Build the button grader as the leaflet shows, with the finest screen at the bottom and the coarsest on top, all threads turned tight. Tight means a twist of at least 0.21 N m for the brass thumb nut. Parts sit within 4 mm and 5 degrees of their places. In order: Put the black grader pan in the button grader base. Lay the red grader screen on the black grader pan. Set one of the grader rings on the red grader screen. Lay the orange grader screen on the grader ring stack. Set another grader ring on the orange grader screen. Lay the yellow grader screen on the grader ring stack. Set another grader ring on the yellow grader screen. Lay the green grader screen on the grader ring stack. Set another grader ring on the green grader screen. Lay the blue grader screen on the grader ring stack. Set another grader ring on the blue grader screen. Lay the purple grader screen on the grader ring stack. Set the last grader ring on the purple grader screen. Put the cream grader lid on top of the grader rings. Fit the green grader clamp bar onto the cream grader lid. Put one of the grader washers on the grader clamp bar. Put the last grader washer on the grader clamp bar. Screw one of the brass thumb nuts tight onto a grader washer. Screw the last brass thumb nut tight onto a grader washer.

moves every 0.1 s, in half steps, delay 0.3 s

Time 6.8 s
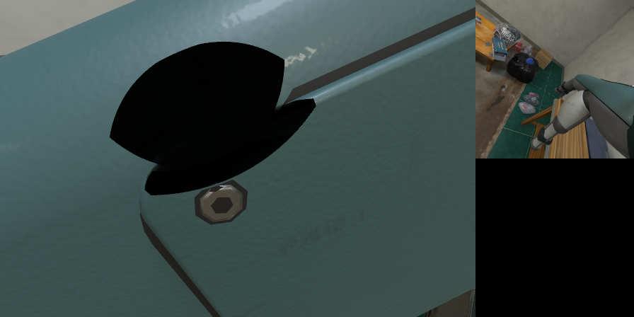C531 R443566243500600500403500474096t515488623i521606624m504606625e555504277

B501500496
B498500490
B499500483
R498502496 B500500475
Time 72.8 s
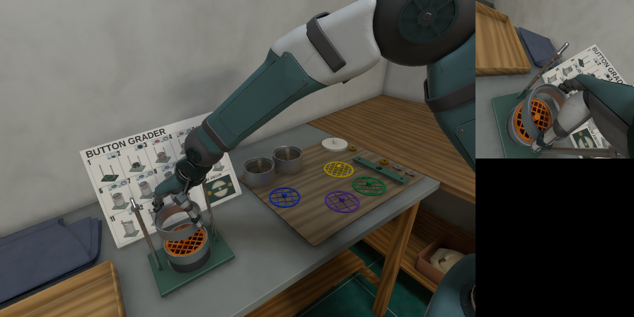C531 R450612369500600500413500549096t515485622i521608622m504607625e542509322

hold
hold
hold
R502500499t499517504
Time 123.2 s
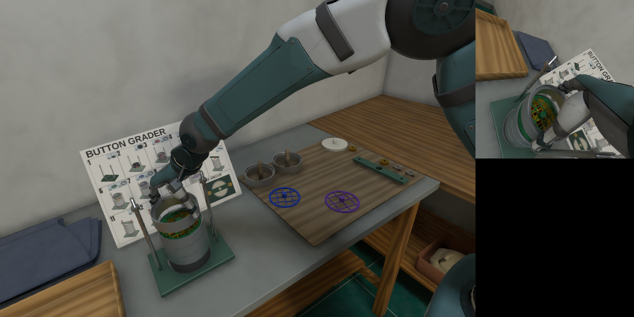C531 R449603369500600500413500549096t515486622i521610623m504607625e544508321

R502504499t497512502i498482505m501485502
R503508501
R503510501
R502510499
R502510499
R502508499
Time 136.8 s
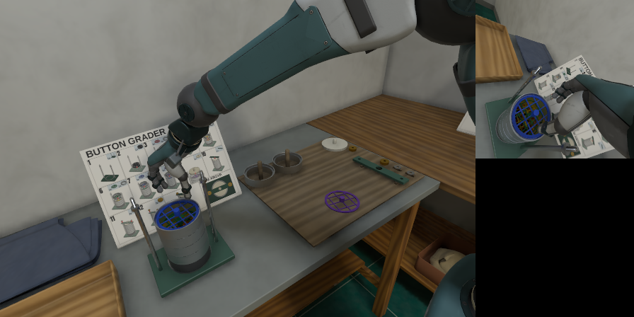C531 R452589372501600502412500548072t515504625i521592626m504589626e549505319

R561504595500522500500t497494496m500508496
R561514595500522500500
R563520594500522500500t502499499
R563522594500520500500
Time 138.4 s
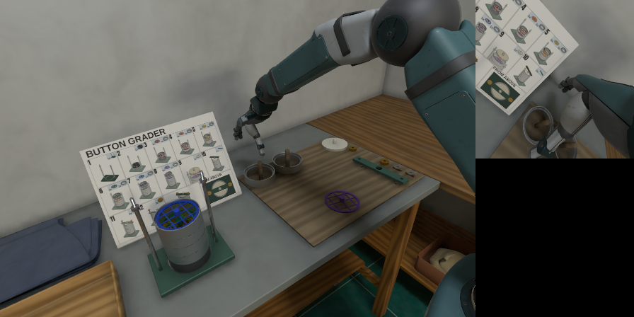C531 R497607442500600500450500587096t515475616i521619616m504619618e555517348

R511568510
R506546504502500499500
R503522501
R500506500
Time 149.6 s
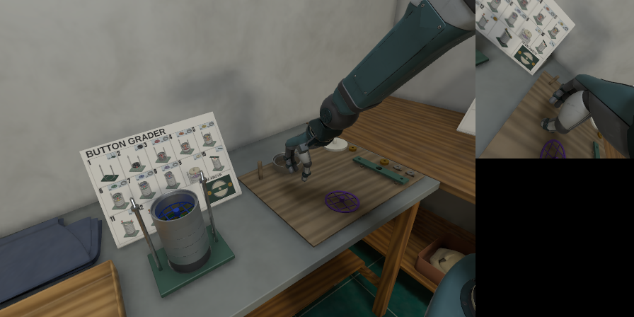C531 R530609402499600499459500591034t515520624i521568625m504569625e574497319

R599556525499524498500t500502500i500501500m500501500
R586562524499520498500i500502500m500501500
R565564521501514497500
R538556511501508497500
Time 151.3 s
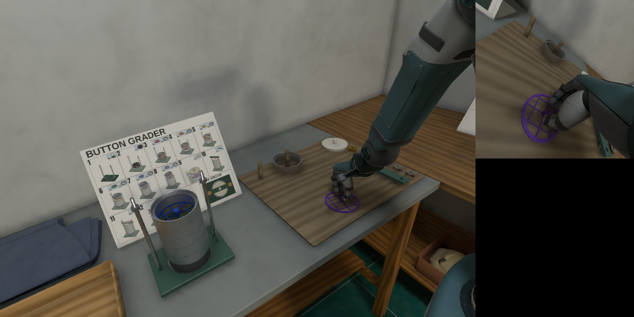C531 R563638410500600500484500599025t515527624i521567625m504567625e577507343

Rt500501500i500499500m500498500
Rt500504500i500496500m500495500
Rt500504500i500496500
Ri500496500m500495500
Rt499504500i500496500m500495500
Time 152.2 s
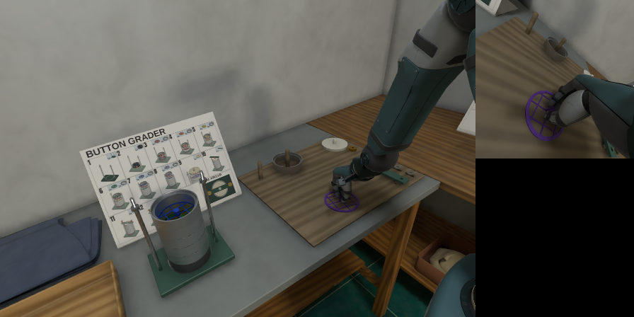C531 R562641410500600500484500599011t516534624i521560625m504559625e576508345

Rt501512496i500496498m500496498
Rt501511497i499495498m500496498
hold
Ri499495498m501495498
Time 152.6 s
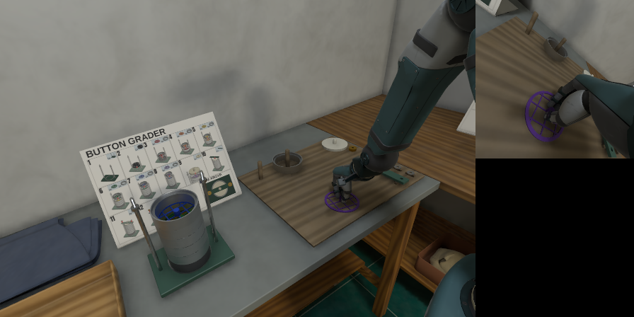C531 R562640410500600500484500599009t515534625i521558625m504558626e576508345

hold
hold
R500478500
R497454499
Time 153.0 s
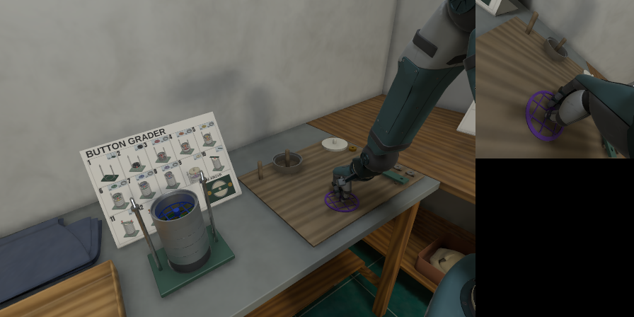C531 R562641410500600500484500599007t516536624i521558625m504558625e576508345

R484426494500496500500
R470408487500492500500
R452402482500488500500
R437404478500484500500t500511496i500494498
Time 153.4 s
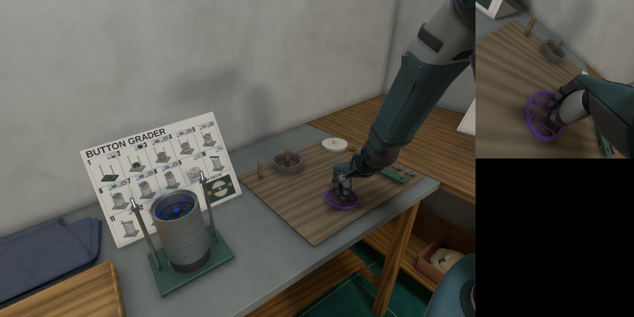C531 R562636410500600500484500599007t516536624i521558625m504557625e577506341

R425412475500480500500t500512496i500493498m500495498
R416420470500478500500t500513496i500492498m500494498
R411426468498476501500t500512496
R405430466498476501500
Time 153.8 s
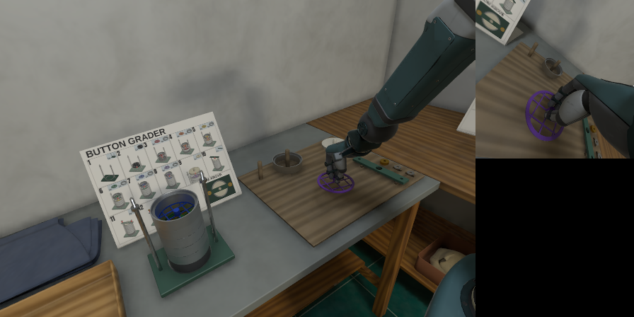C531 R554617407500600500476500597007t516536624i521558625m504557625e578498323

R403436465498474501500
R399440463500474500500
R397444462500474500500
R395446463498474501500
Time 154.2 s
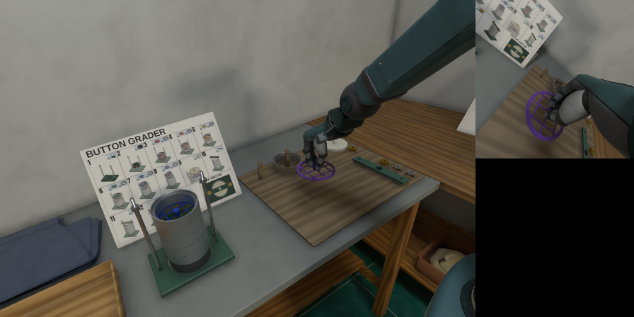C531 R537601401500600500461500592006t516536624i522557625m504557626e579495311

R392448462499476503500
R391450460499476503500
R391452460500476500500
R391454460500476500500
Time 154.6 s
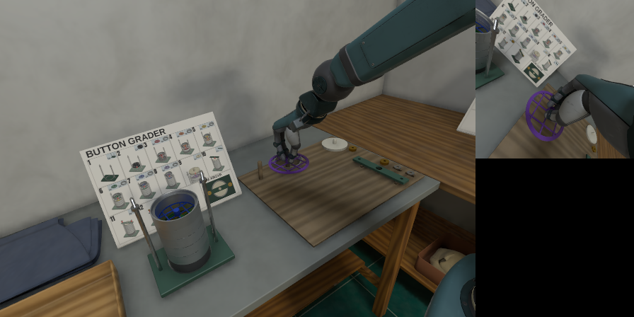C531 R517589393501600500444500583006t516536624i522557625m504557626e579495306

R389456461501476502500
R389458459499478503500
R388460457498478501500
R388466457498480501500
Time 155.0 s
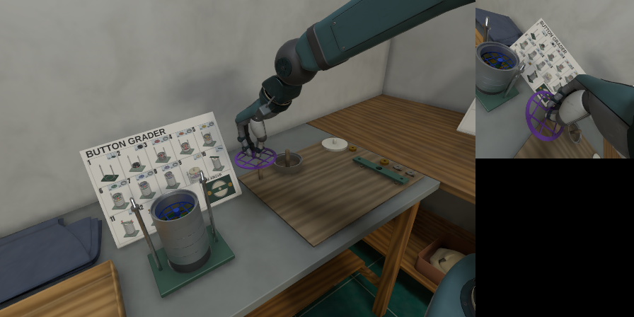C531 R496578386501600500431500572006t516536624i522557625m504557626e575495307

R388480457501480502500
R390496458501480502500
R404522463501484502500
R420548469498488501500
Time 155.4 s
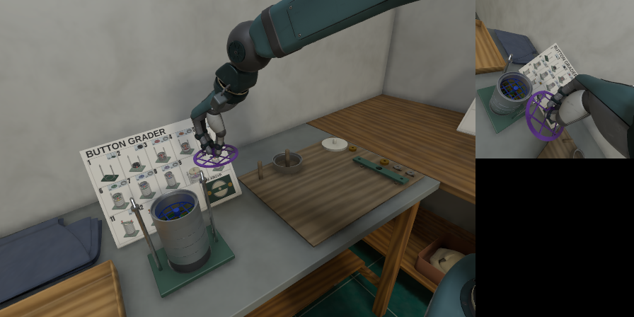C531 R474570378501600500420501561006t516536624i522557625m504557626e567497311

R443574476498492501500
R462588484501494502500
R481578491
R493556494
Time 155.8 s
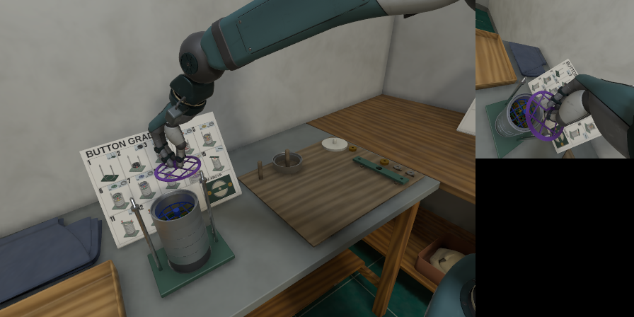C531 R455573371501600500414501551006t516536624i522557625m504557626e555501315

R499528498t499508497i499496498m500495497
R502512499
hold
R500500500m501496498
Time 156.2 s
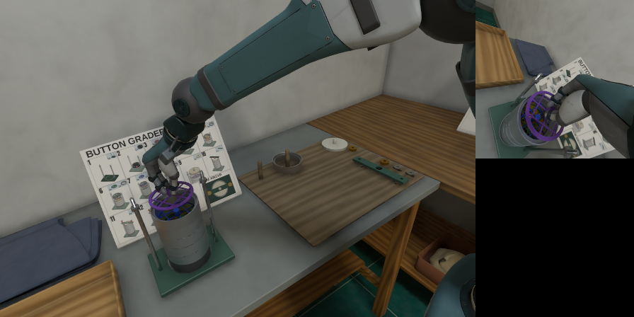C531 R449589369500600500412500548006t516536624i522557625m504557626e549504318

hold
hold
hold
R500504500
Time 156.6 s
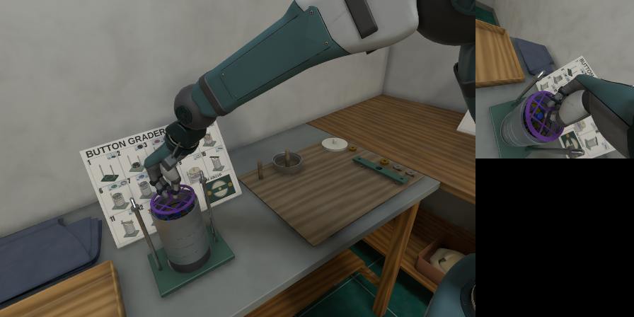C531 R450590368500600500412500548007t515536624i521557625m504557625e548505318

R500508500
R500512500
R500512500
R500512500
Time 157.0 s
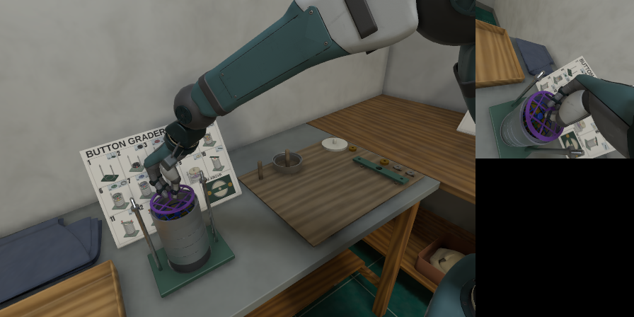C531 R449591368500600500412500548007t515536624i521557625m504557625e548505318

R500510500
R500510500
R500510500
R500512500
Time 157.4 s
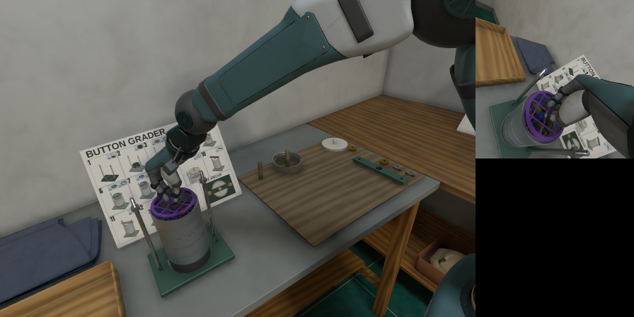C531 R449593369500600500412500548007t515536624i521557625m504557625e547505319

R500510500
R500506500
hold
hold
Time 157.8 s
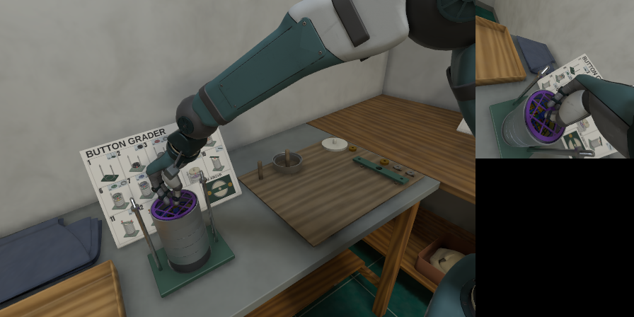C531 R449595369500600500412500548007t515536624i521557625m504557625e547506319

Rt499506499i500497499m500496499
Rt500502500i500499500m500499500
Rt500499500i500501500m500501500
Rt500497500i500503500m500503500
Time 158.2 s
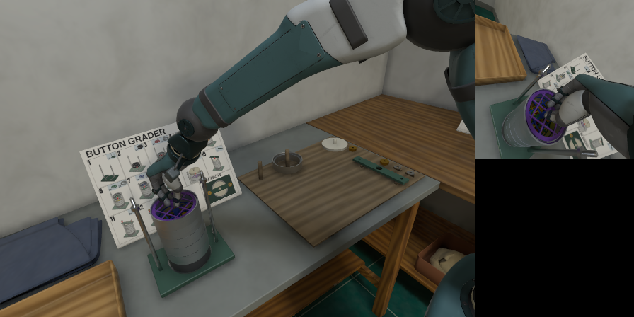C531 R449596369500600500412500548007t515536624i521557625m504557625e546506319

Rt500495500i500505500m500505500
Rt500493499i500508500m500509499
Rt500495500m500507500
Rm500504500
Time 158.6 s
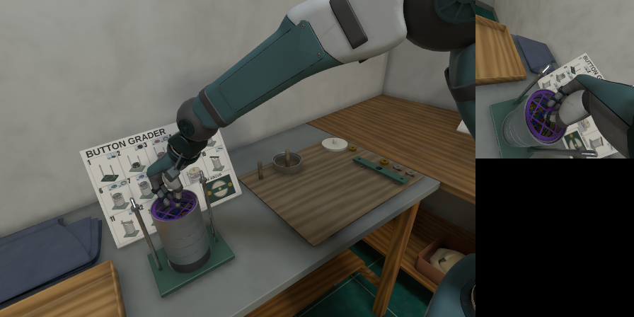C531 R449596369500600500412500548012t515533624i521559625m504560626e546506319

R500498500
R503480501
R503462503t500494500i500506500m500505500
R515454517500504500500t500483500i500517500m500517500
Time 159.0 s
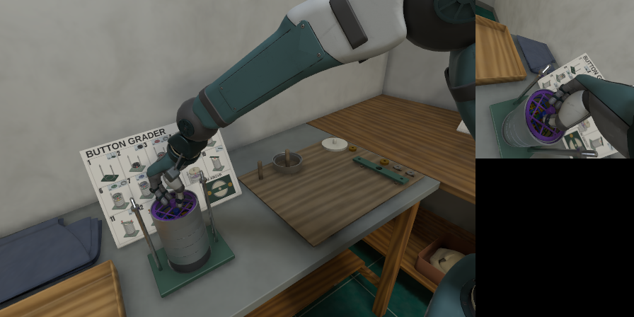C531 R449596369500600500412500548025t515527624i521566625m504567625e546506319

R529462535500508500500t500472500i500528500m500528500
R547474560500514500500t500467498i500534498m500534499
R564486576500520500500t500467493i500535491m500534493
R573498587500522500500t498477492i500524490m500522493
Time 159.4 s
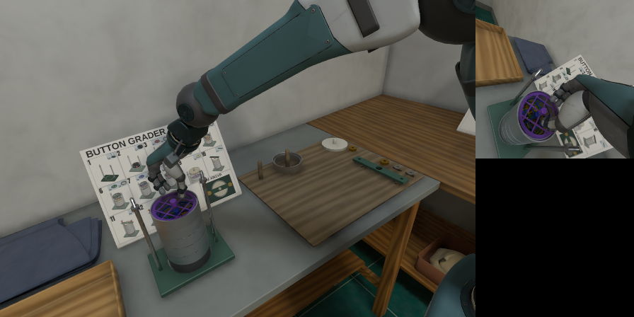C531 R451589371500600500413500550046t515517625i521578625m504578626e549504318

R577506590500522500500t497485493i500513493m500514493
R578512592499522498500
R576516593499522498500t502496497
R577518595500522500500t503498499
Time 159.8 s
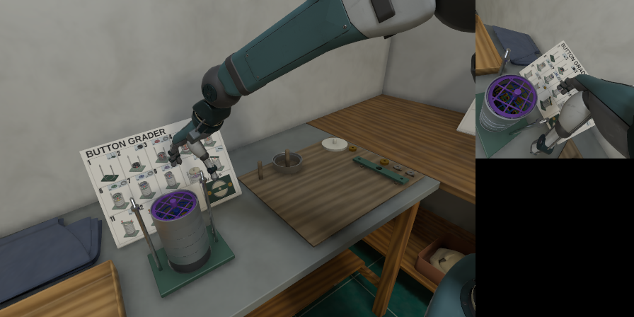C531 R464587386500600500421500561096t514480619i522616617m504615620e554503320

R578520594502522499500
R578522592502522499500
R577524590502520499500
R577524590502520499500
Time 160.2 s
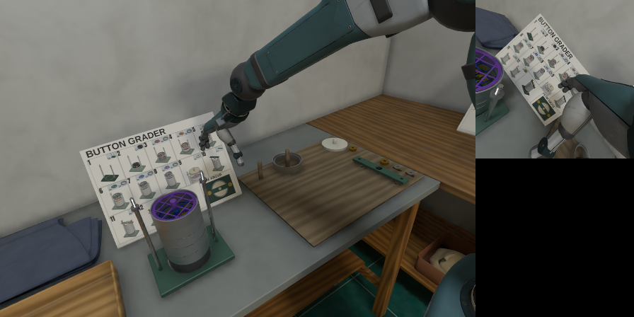C531 R479590405500600500432500573096t515475616i522619616m504619617e557503326

R579526589500520500500
R577528590500520500500
R576530588500520500500
R576534588502518499500
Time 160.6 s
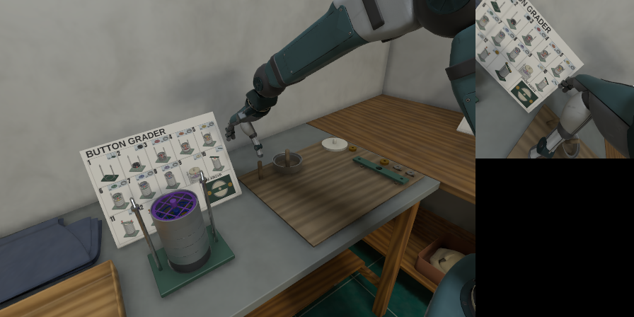C531 R494595423500600500444500583096t515475616i522619616m504619617e559506334

R575536587502518499500
R572542586502518499500
R572546584500518500500
R570554580502516499500
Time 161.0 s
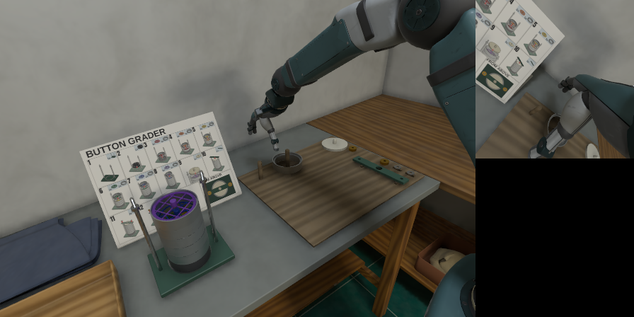C531 R509602441500600500456500590096t515475616i522619616m504620617e560511344

R565562574502514499500
R552574560502510499500
R541580545502508499500
R525570526
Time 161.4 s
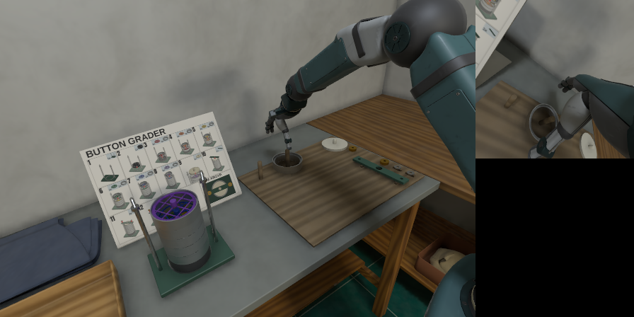C531 R523612458500600499467501594096t515475616i522619616m504620617e563520356

R511554510
R503528501
hold
hold
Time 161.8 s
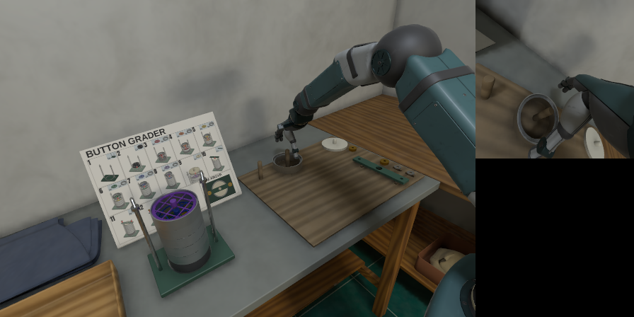C531 R530627466500600500471500596096t515475616i522619616m504620617e564530365

hold
R498512501
R498526501
R498538501
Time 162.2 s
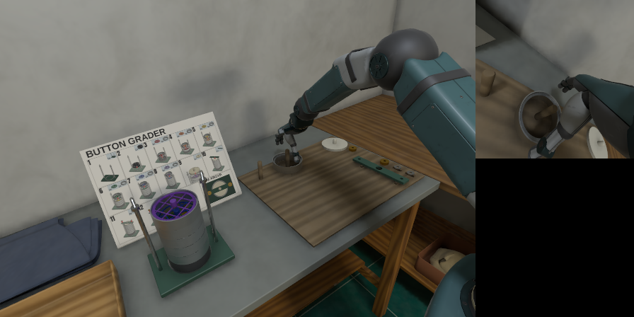C531 R530629466500600500471500596096t515475616i522619616m504620617e564532366

R498540501t500502501i500495503m501495503
R500538500t500505503
R500530500t500504502i500499500m501500500
R500516500t500507503i500497501m500499500
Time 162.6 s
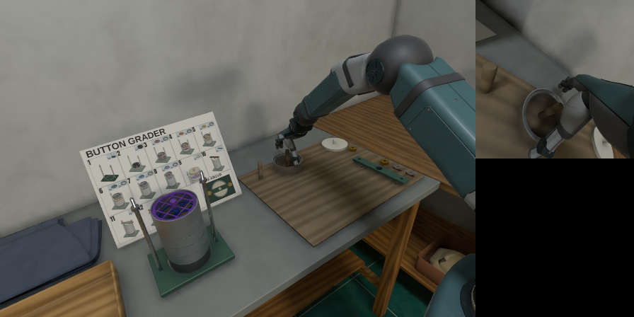C531 R530635466500600500471500596096t515475616i522619616m504619617e563534368

R500504500t500501500i500499501m500499501
Rt500502500i499497501m500497501
Rt500496499i500498502m500497503
Rt500502502i500497502m500496503
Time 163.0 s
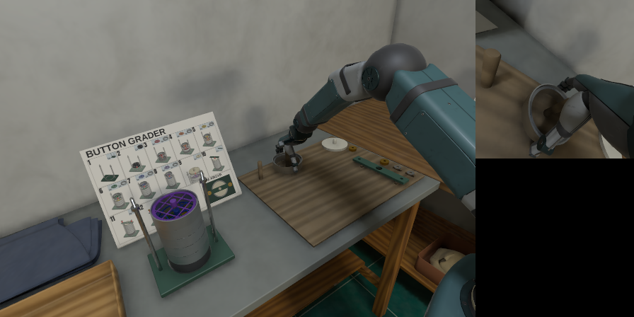C531 R530640466500600500471500596096t515481619i521614618m505616619e563538370

Rm500496503
Rt500505503i500496503m500495503
Rt500505503i500496503m500495503
Rt500501500i500499500m500495502
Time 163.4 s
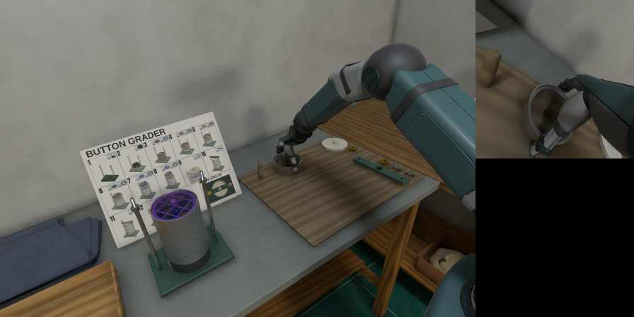C531 R530640466500600500471500596096t515480619i521612621m505612622e563538370

Ri500499500m500494501
Rt500510503i500491503m500498500
Rt500518506i500487505m500497501
Rt500525507i499484506m500495501
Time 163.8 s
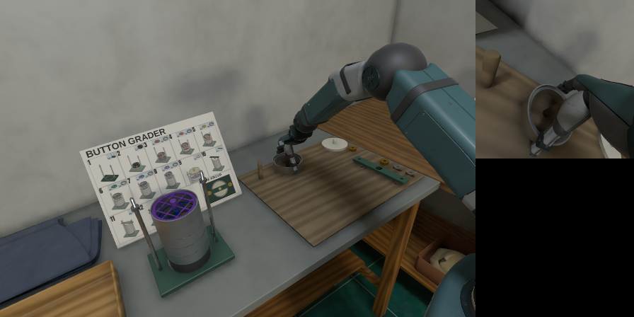C531 R530639466500600500471500596096t515481620i521612621m505607625e563538370

Rt501528507i499484505m500494501
Rt501527506i499486504
Rt501525506m500492501
Ri500485505
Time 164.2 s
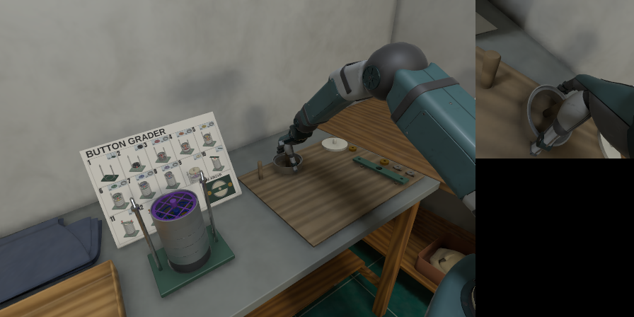C531 R530639466500600501471499596096t515483621i521609623m504606626e563537370

hold
R500496500
R500476500
R500446500
R502414499
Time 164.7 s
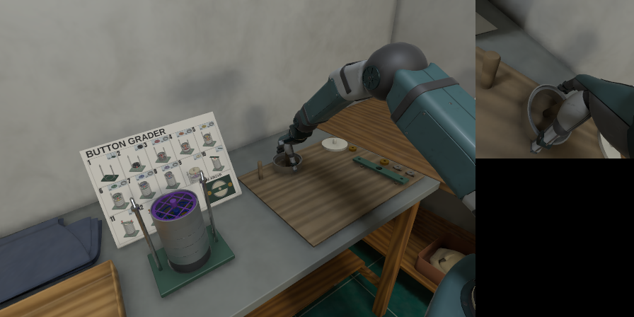C531 R530639466500600500471500596096t515484621i522610622m504607626e563537370

R502402499
R500406500
R489416490500498500500
R476424471500496500500
